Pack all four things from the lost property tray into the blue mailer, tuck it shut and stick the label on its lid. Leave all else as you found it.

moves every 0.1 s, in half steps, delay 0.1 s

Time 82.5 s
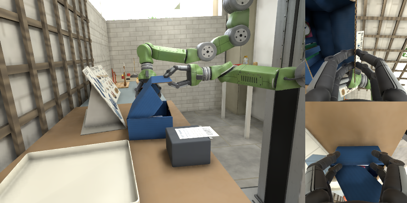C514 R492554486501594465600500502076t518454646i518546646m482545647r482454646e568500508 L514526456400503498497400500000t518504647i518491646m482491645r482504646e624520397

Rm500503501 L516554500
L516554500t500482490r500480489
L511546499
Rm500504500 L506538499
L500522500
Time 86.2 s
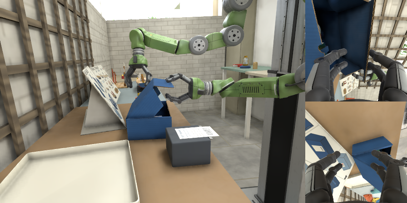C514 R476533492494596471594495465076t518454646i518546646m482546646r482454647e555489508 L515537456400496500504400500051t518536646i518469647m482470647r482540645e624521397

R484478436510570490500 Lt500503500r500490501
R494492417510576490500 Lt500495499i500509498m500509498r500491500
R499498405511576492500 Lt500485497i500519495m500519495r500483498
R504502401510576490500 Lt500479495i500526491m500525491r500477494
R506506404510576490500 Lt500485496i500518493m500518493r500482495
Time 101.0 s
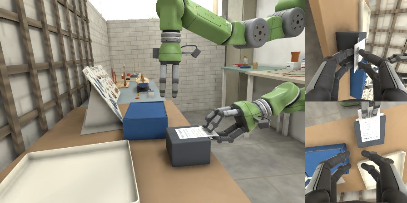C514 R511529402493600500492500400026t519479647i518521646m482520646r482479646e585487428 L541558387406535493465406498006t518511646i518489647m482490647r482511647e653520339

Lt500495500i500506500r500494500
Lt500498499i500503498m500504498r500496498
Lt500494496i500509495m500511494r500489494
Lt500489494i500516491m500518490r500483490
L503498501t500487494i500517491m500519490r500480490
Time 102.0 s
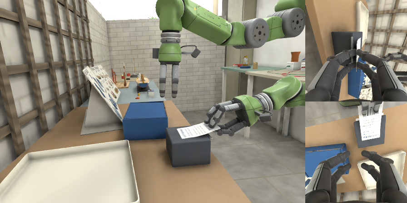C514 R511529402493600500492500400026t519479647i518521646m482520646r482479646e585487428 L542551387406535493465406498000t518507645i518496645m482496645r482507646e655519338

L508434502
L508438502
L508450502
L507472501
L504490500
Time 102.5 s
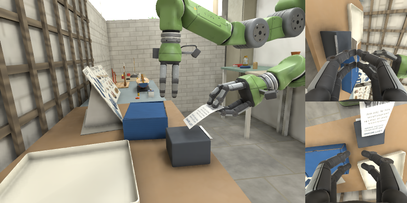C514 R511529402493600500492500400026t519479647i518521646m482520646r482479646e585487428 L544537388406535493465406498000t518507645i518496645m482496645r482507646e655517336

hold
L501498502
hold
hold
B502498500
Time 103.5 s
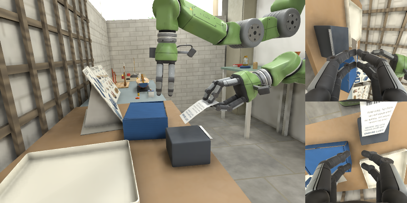C514 R505528410492600501492500400026t519479647i518521646m482520646r482479646e577487440 L538536396406534493466406497000t518507645i518495645m482496646r482507646e647517348

B535449499
B537447499
B538446500
B537447500
B534450500
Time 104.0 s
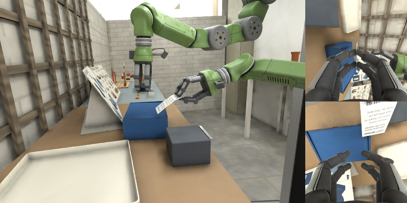C514 R485529439493600500491500400026t519479647i518521646m482520646r482479646e558487468 L518536425406535493465406498000t518507645i518495645m482496646r482507646e628517376

B530456500
B526463500
B521471499
B514480500
B506491500
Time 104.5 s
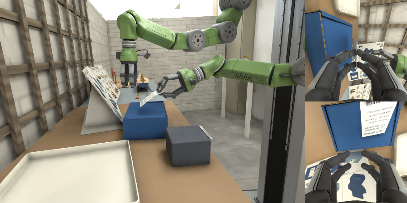C514 R471529460493600500491499400026t519479647i518521646m482520646r482479646e545487486 L504536446406535493465406498000t518507645i518495645m482496646r482507646e615516394

hold
Li500513494r500480489
hold
hold
hold
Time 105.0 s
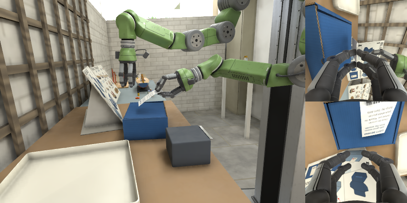C514 R471529459492600501491500400026t519479647i518521646m482520646r482479646e545487486 L504536445406534493466406498000t518507645i518495645m482496646r482507646e615517394

hold
hold
hold
hold
hold
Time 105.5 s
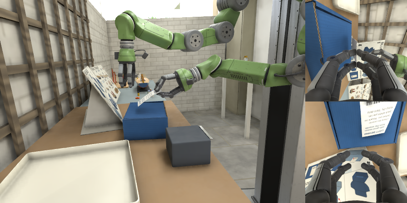C514 R470529460493600500491500400026t519479647i518521646m482520646r482479646e545487486 L504536446406535493465406498000t518507645i518495645m482496646r482507646e615517394

R507506496499498498500 L490502515500504500500
R512516493501496497500 L479506529500508500500
R519526490500494496500 L472510537500508500500
R525530487500494496500 L477514537500508500500
R530534484499494494500 L486520525500508500500
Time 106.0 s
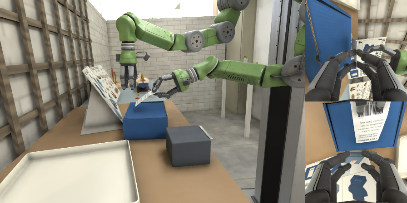C514 R473533458495600500494500400026t519479647i518521646m482520646r482479646e547489486 L499538452406535497465406499000t518507645i518495645m482496646r482507646e611518399

R530536484499492494500 L497526511
R526534486499492494500 L504526503500500496500
R521530489500494496500 L507522501501500488500
R514524492 L507518501500500479500
R512524496 L507516501499500473500
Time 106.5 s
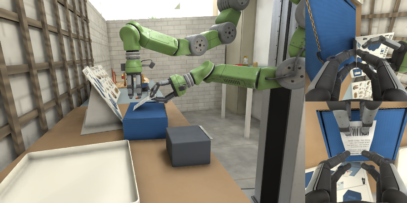C514 R480542454500600500500500400026t519479647i518521646m482520646r482479646e550493485 L498545454408540500460408500000t518507645i518495645m482496646r482507646e610518400

R511524499500500500500 L505514502498500471500
R512524501 L504512500500500470500
R510524502 L503508501499500473500
R507524501 L503504501499500478500
R504522500 L501500502501500486500
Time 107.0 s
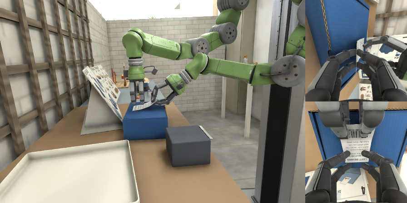C514 R482549454500600500500500400026t519479647i518521646m482520646r482479646e552497485 L499549454421561499439421500000t518507645i518495645m482496646r482507646e607517404

R503520501
R503518501
R503516501 L503498501
R505516502
R505518502
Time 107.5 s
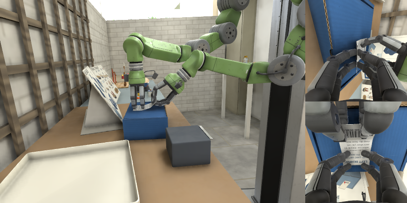C514 R482552454500600500500500400025t519480646i518520646m482520646r482479646e552497485 L500549454424565500435424500000t518507645i518495645m482496646r482507646e606517405

R505518502i500501501
Rt499499501
Lt500488494i500512495m500516492
hold
Lt500491495i500509496m500512494r500485492
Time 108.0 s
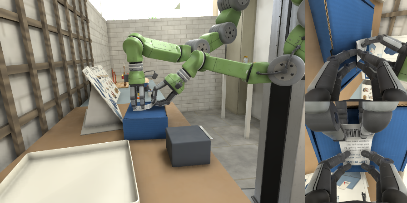C514 R482552454500600500500500400025t518479646i518520646m482520646r482479646e551497485 L500549454424565500435424500000t518506645i518495646m482496646r482507646e606517405

Ri500502502 Lt500497499i500504499m500504499r500495498
Lt500501500i500500499m500499500r500501500
Ri500503502 Lt500502500i500499500m500499500r500501500
Rt500499501 Lt500502499i500499499m500499499r500502499
Ri500504502 Lt500502500i500498500m500499499r500503500
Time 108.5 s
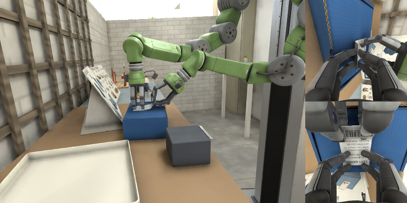C514 R482552454500600500500500400024t518479646i518520646m482520646r482479646e551497485 L499549454424564500436424500000t518508646i518493646m482492647r482508646e606517405

Rr500500501 Lt500506500i500494499m500495498r500506500
Rm500501501 Lt500508501i500490500m500491498r500509501
Li500491501m500491498
Ri500504502 Lm500492498
Ri500505502 Lm500495499
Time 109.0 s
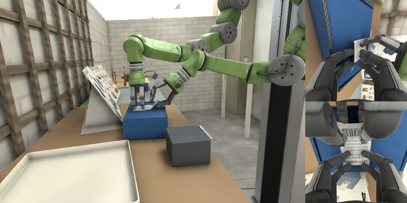C514 R482552454500600500500500400025t518479647i518520647m482520646r482479646e552497485 L499549454423564500436423499017t518517646i518484646m482481646r482516646e606517405

Rt500498501 Lt500501500r500501500
hold
Lm500500499
Rm500502501 Lm500501500
Ri500506501 L504500500m500503501
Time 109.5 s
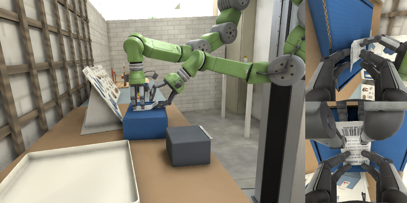C514 R482552454499600500500500400025t518479647i518520647m482521647r482479646e552497485 L500549454423564500436423500021t518518646i518481647m482478645r482518647e606517405

L515500499i500501499m500503501
L527498499m500503501
Rr500499501 L538498498i500502498
L543498495i500503498
Rt500498500i500502501 L547498486i500503497
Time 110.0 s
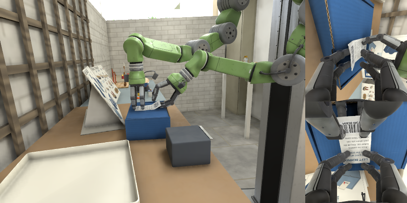C514 R482552453500600499500499400029t519479647i518524647m482521647r482481646e552498485 L504549454423564501436423499021t518518646i518481648m482482647r482518647e609516402

R507518505i500501501r500497501 L553498476i500503497
R522518507i500500501 L563498464
R540516506i500499501 L562500458i500499500
R554516503r500496501 L554502460
R558516503i500499500m500502500 L543500470
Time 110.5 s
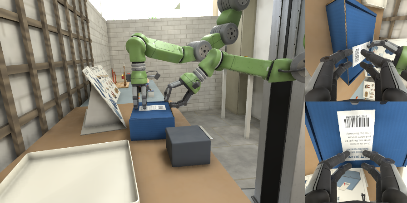C514 R486552454499600499500499400029t518478647i518523647m482521647r482480646e557501487 L518549446423564500436423500019t518518646i518483646m482482647r482518647e620512389

R556516504t500500501 L527500483i500499501
R552512504t500501500
R538494503
R523472501i500499501
R510452502t500501500r500499501
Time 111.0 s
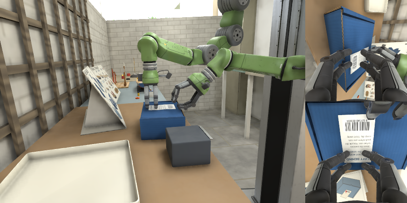C514 R497551454500600500500500400028t518478647i518522647m482522647r482477647e564503489 L523549443424564500436424499020t518518646i518482647m482482647r482518647e622511386

R507448501i500499500m500499500r500501500
R507468501r500502499
R503486501
hold
hold
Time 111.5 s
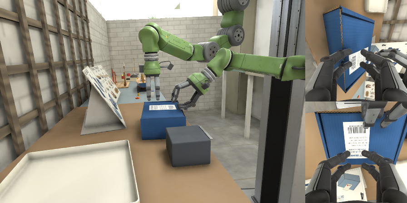C514 R498543454500600500500500400026t518479647i518521647m482522647r482479647e564500488 L523549443424564500436424500020t518518646i518482647m482482647r482518647e622511386

hold
hold
hold
hold
hold
Rt500495500i500505500m500505500r500495500 L509492484t500506500i500494500m500494500r500506500
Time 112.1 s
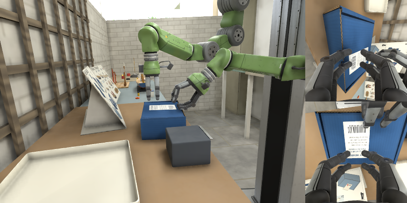C514 R498543454500600500500500400026t518479647i518521647m482521647r482479646e564500488 L523549443424564500436424500020t518518646i518482647m482482647r482518647e622511386

R505500502t500493500i500507500m500507500r500493500 L516482462t500511500i500489500m500488500r500512500
R521500500m500506500e503500501 L525472441t500516500i500484500m500484500r500516500e557484474
R538502498e527508508 L531464427i500487500m500487500r500513500
R554508499500502500500 L533458417498500501500t500507500
R562508497 L529456414t500503500
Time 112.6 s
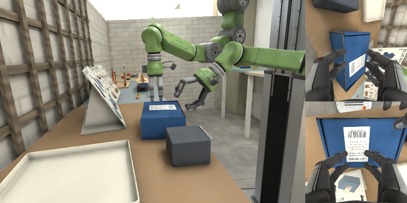C514 R504544453500600500500500400040t518472647i518528647m482528647r482472646e569502490 L529541427424565500435424500053t518534646i518466647m482466647r482534647e638503381

R554516499 L527460418
R537520501 L522462422
R523528501 L517466434
R514532501e509508504 L510472451e529504634
R507528501 L504484473
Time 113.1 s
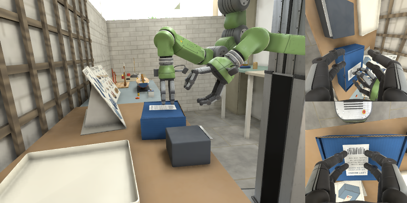C514 R513550453500600500499500400040t518472647i518528647m482528647r482472646e576506492 L534532409424564500436424500055t518535646i518465647m482465647r482535647e659496410

R504522500
R502514499 L501500497
R502512499
hold
R501510502
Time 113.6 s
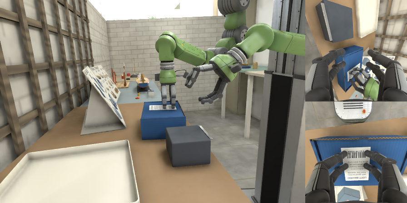C514 R514553453499600500499500400040t518472647i518528647m482527646r482471646e577507493 L535531407423564500436423500055t518535646i518465647m482465647r482535647e659497414

Rm500502501
hold
Ri500501500r500502501
hold
Rm500503501
hold
L497500499
Rr500502501 L496500500
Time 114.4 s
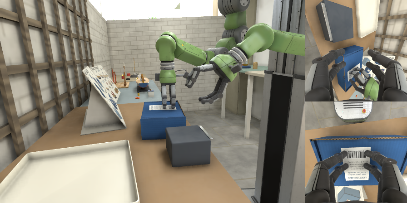C514 R514553453499600500499500400040t518472647i518528647m482527646r482471646e577508493 L535531407423564500436423500055t518535646i518465647m482465647r482535647e659497414

Rm500503501 L496500500
hold
hold
Rm500503501r500502501
R500500500t500495500i500504500m500509501r500497501
R500476500t500493500i500507500m500513501r500493501
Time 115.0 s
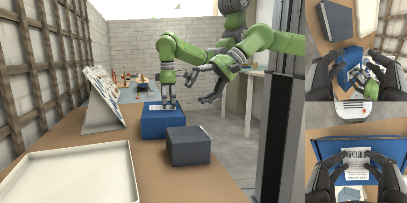C514 R514552453499600500499500400042t518471647i518529647m482529647r482472647e577507493 L534532407423564500436423500055t518535646i518465647m482465647r482535647e658497414

R504444507500500500500m500513501r500491501
R510416524499500503500m500504500r500494500
R520406542498500505500m500498499r500498499e526450523 Le500502500
R528408560500500509500t500499500m500496499e542448532 Le500504500
R533416571501502511500e552454538 Le500504500
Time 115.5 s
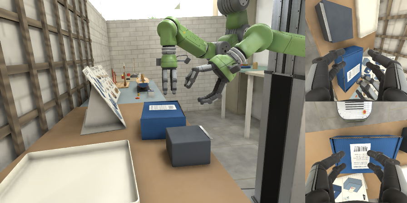C514 R517533461495600499499499400054t518465647i518535647m482537647r482465647e582498497 L534531407423564500436423500055t518535646i518465647m482465647r482535647e658498414

R535420574501500511500
R529426568501500511500m500499500
R523440556502500508500e537474523 Le500502500
R516462539501500506500e524488515
R508482519502500504500e510496506
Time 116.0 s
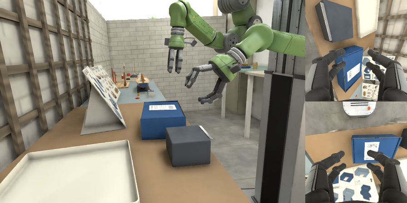C514 R524516476486599499499499400055t518465647i518535647m482536647r482465647e594491504 L534531407423564500436423500055t518535646i518465647m482465647r482535647e658498414

R501496506
hold
hold
hold
hold
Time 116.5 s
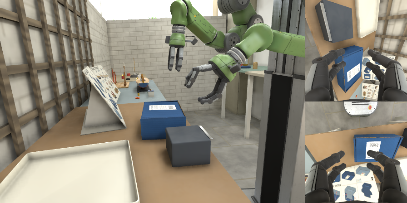C514 R524515477485599500499500400055t518465647i518535647m482536647r482465647e594491505 L534532407424564500436424500055t518535646i518465647m482465647r482535647e658499414

hold
hold
hold
hold
hold
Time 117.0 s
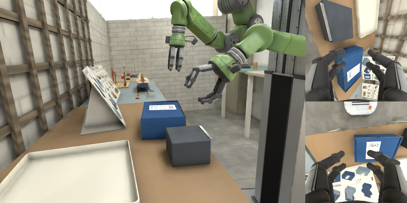C514 R524515477485599500499500400055t518465647i518535647m482536647r482465647e594491505 L534532407424564500436424500055t518535646i518465647m482465647r482535647e658499414

hold
hold
hold
hold
hold
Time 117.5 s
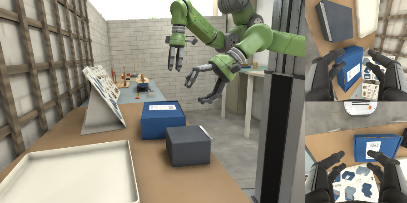C514 R524515477485599500499500400055t518465647i518535647m482536647r482465647e594491505 L534532407424564500436424500055t518535646i518465647m482465647r482535647e658499414

done
